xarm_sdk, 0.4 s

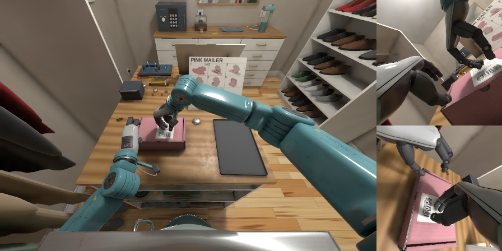R 479 90 97, -4 -9 -100, 45 89 -10, 15, tips 15 32 124, 21 63 126, 4 61 125. L 445 200 115, 72 15 -68, -67 -12 -74, 50, tips 15 -14 124, 21 -79 125, 4 -79 125. Base. Head 0 50. Camera 138 0 518, 64 0 -77, 0 -100 0
right.set_servo_cartesian([478.7, 90.5, 97.5, -174.4, 0.5, 153.0])
right.set_gripper_position(135)
right.move_thumb(14.7, 31.8, 124.1)
right.move_index(20.8, 62.9, 125.6)
right.move_middle(4.2, 61.2, 125.3)
left.set_servo_cartesian([445.3, 199.6, 115.4, -132.6, 0.6, -78.9])
left.set_gripper_position(443)
left.move_thumb(15.2, -14.0, 124.2)
left.move_index(21.4, -79.1, 125.4)
left.move_middle(4.0, -79.0, 124.9)
base.move(0.0, 0.0, 0.0)
head.move(-0.1, 50.0)

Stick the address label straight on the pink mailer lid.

right.set_servo_cartesian([469.7, 90.0, 85.1, -174.2, 0.3, 153.0])
right.set_gripper_position(129)
right.move_thumb(14.8, 31.6, 124.3)
right.move_index(20.8, 61.9, 125.4)
right.move_middle(4.3, 61.0, 125.3)
left.set_servo_cartesian([468.2, 267.8, 121.5, -127.9, 0.4, -76.0])
left.set_gripper_position(442)
left.move_thumb(15.3, -13.9, 124.2)
left.move_index(21.4, -79.1, 125.3)
base.move(-0.1, 0.0, 0.0)
head.move(-0.1, 49.9)
